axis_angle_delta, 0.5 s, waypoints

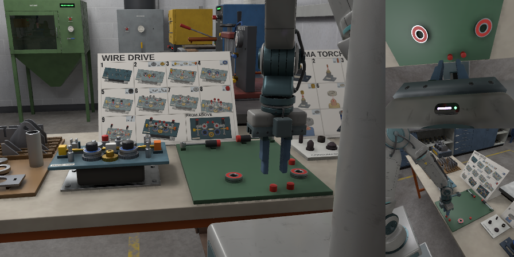R 415 23 64, -1 0 -100, -4 -100 0, 30. Base. Camera -304 320 358, 95 -17 -27, -17 -98 -1

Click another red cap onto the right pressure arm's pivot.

position: 0.1 -0.1 -3.7
